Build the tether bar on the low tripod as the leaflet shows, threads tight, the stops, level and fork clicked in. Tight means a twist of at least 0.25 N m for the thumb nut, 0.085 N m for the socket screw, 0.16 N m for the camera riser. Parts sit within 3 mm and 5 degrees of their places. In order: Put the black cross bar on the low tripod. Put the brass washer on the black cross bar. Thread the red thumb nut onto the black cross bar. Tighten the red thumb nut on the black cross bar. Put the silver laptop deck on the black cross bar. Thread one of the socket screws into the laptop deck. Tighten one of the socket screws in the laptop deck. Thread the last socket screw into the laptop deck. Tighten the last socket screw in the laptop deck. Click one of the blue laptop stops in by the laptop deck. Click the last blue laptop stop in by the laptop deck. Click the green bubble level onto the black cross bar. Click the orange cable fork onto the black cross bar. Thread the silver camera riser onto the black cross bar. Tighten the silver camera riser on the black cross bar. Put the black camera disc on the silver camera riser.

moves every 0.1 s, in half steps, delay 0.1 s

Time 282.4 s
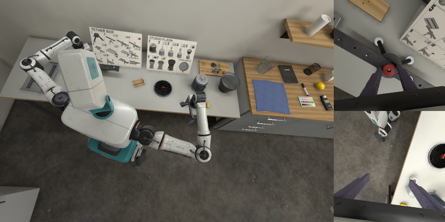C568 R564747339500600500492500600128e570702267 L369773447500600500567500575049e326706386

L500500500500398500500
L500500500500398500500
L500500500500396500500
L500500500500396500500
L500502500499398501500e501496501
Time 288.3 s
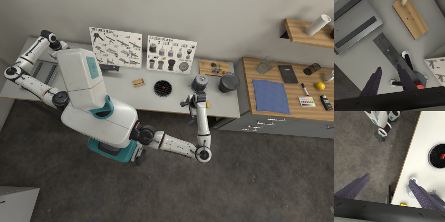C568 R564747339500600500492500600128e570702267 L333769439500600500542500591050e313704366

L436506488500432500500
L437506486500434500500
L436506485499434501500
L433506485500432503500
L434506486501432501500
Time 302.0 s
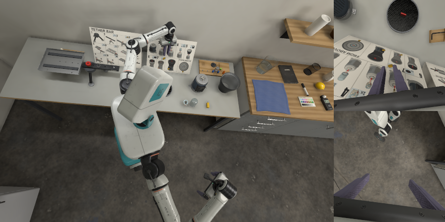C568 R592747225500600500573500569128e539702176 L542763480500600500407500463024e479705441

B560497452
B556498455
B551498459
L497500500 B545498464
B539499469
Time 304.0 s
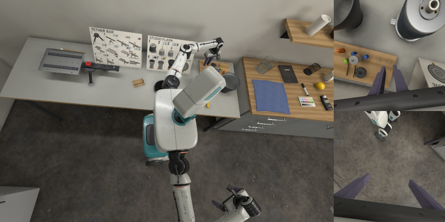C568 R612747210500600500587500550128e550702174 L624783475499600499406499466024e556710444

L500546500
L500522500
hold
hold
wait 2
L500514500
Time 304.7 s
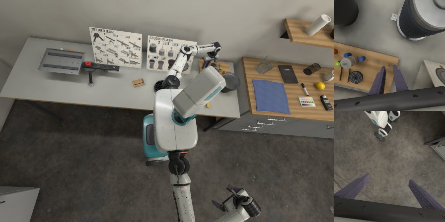C568 R612747210500600500587500550128e550702174 L624791475500600500406500466024e557714443

L500528500
L500536500
L500536500
L500532500
L500524500
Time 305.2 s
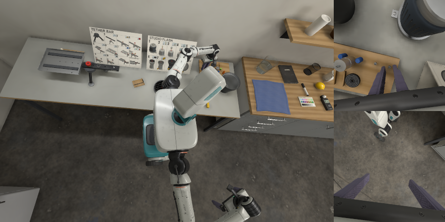C568 R612747210500600500587500550128e550702174 L624799475500600500406499466024e559718442

L500514500
hold
hold
L500498500501500499476
hold
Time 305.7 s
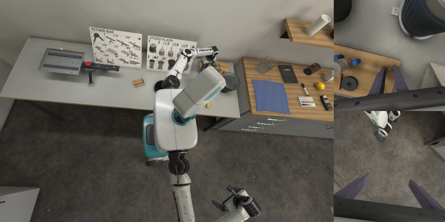C568 R612747210500600500587500550128e550702174 L624802475500600500406500466024e558718442

L499500501500500500500
hold
hold
hold
hold
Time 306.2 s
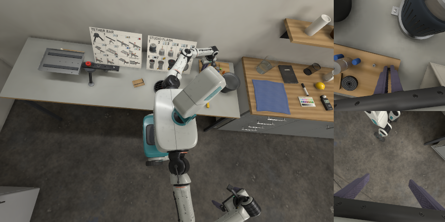C568 R612747210500600500587500550128e550702174 L624802475500600500406500466008e558718442

hold
L501476499
L500448500e488476508
L489422499500494500500e476462516
L476408497499488501500
L453408496499480501500
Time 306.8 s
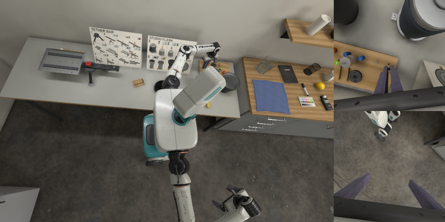C568 R612747210500600500587500550128e550702174 L623789475500600501407501463008e555713444

L437416495499470501500
L431422494500466500500
L435428493499468501500
L447442494499474501500
L462460496499482501500
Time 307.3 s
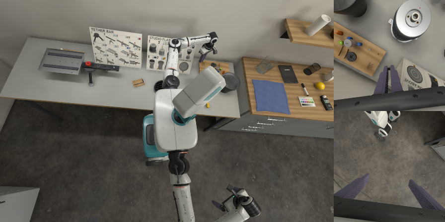C568 R612747210500600500587500550128e550702174 L606766474500600501420501440008e536705449

L482480497499490501500
hold
hold
hold
hold
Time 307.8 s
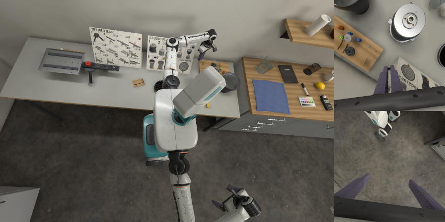C568 R612747210500600500587500550128e550702174 L602763473500600500424500434008e532704449

B498500502
B492500506
L499500501 B483500511
B475500517
B467499523
L497500500 B459499529
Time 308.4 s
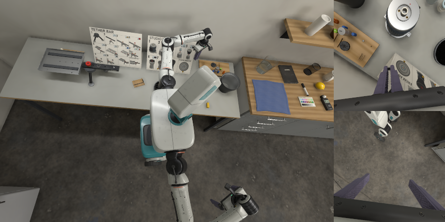C568 R608747213500600500584500554128e546702175 L587763476500600501427500431008e514704448

R500500500 B453499533
L496498501 B447498537
B442497541
L499498499 B438497544
B435497546
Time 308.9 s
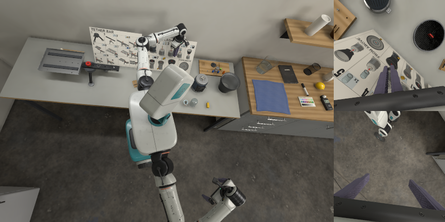C568 R593747222500600500576500565128e536702175 L535763479500600500438500422008e464704441

B432497548
B431497549
R500500500 B432497549
L500500500 B433497548
B435497546
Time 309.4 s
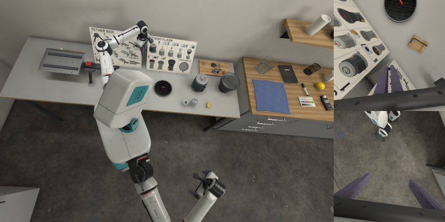C568 R573747229500600500564500577128e527702174 L472763473500600500452500413008e415704426

B438498544
B442498541
B447498537
B453498533
B460499529
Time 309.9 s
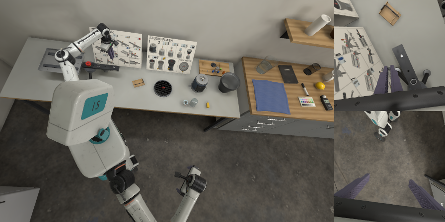C568 R552746233500600500551500586128e516702172 L413763458500600500467500406008e364704401

L503500500 B467500524
R500500500 B475500518
L504500502 B483500512
B492500506
R503502500
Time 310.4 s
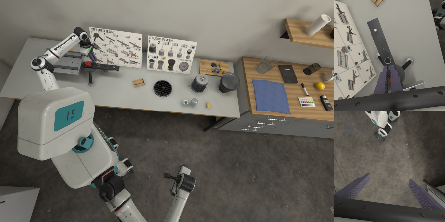C568 R541746234500600500543500590128e510702169 L384763446500600500475500403008e340704386

hold
hold
L499500499
hold
hold
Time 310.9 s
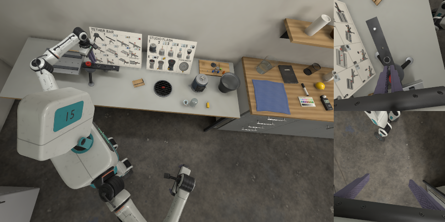C568 R541747234500600500543500590128e510702169 L384763446500600500475500403008e340704386

L497500503500498500500
L478500511500490500500
L459500523500478500500
L436502536500464500500
L417504545500456500500
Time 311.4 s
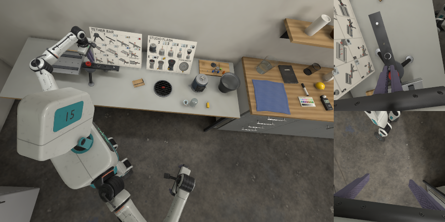C568 R541747234500600500543500590128e510702169 L378763450500600500487500401008e340704385

L407504545500450500500
L403502541501446501500
L399502531503442503500
L397502522503438503500
L393502509501436501500
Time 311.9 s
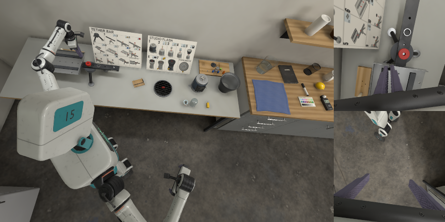C568 R541747234500600500543500590128e510702169 L351764460500600499537499407008e342704387

L394502495501434501500
L396502480501432501500
L400502466501434501500
L409504455501436501500
L422506451500442500500
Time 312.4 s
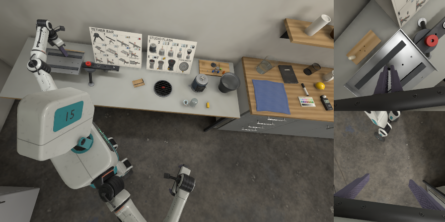C568 R541747234500600500543500590128e510702169 L323765456500600500585500448008e332702380

L450520464499462499500
L480532483500484500500
L496524496
L499508499500500500500
hold
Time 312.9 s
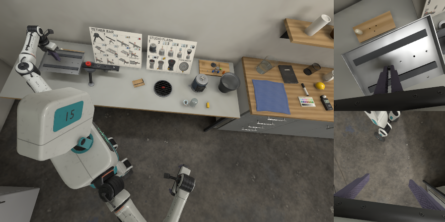C568 R541747234500600500543500590128e510702169 L313770450499600500595501470008e327701375

hold
hold
hold
L501498501
hold
L501500501
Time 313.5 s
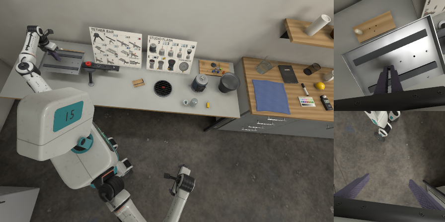C568 R541747234500600500543500590128e510702169 L314770450500600500595500470008e327701376

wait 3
L499502499
L499508499
L499510499
L499510501
L499510501
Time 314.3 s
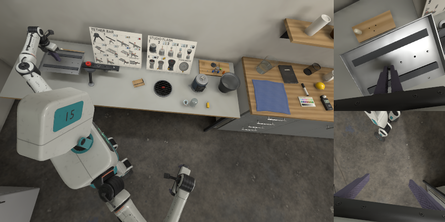C568 R541747234500600500543500590128e510702169 L313771450500600500595500470008e327701376

L500512500
L501512499
L500508500
hold
hold
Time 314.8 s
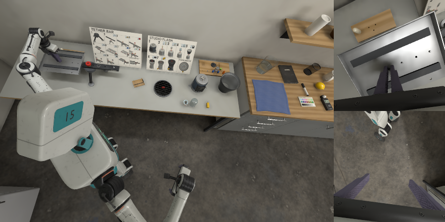C568 R541747234500600500543500590128e510702169 L313773450500600500595500470008e328701376

L501504501500544500500
L501504501500588500500
L501504501500604500500e500510503
Re500500500 L501504501499606499500
L501504501499608499500e501502501
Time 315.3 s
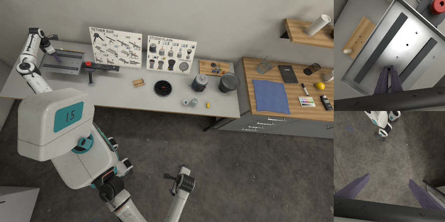C568 R541747234500600500543500590128e510703170 L313773450500600500551500414008e328702376

L501504501500608500500
L501504501500606500500
L501504501500604500500
L501504501500606500500
L501504501499606499500
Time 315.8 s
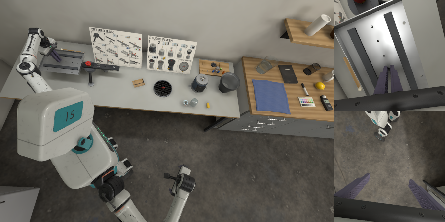C568 R541747234500600500543500590128e510702169 L313773450500600500463500407008e328702376

L501504501497606500500
L500504500500606500500
L500504500500606500500
L500504500500604500500
L500504500500604500500
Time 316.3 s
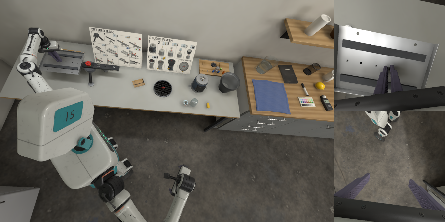C568 R541747234500600500543500590128e510702169 L313773450500600500402500482008e328702376

L500504500500606500500
L500504500499606501500
L500506500499606501500
L500506500500606500500
L500506500500606500500e496506498
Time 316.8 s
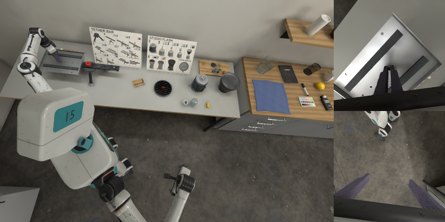C568 R542747234500600500543500590128e510702169 L314774450500600500432500573008e328702377

L500506500500606500500
L500506500500606500500
L500506500500606500500
L499506501500604500500
L499506501500604500500
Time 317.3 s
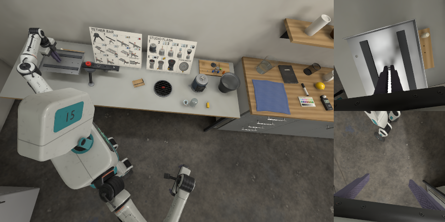C568 R542747234500600500543500590128e510703170 L314774450500600500535500594008e328702376

L499506501500606500500
L499506501500606500500
L499506501500598500511
L499506501500560500500
L499506501500522500500
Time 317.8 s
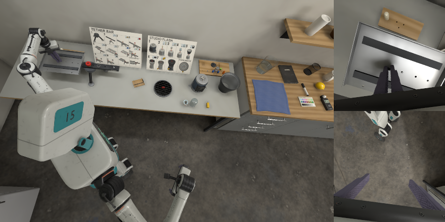C568 R542747234500600500543500590128e510703170 L313774450500600500593500537008e328702376

hold
hold
L500500500
L501498499500492500500
L500498500500454500500
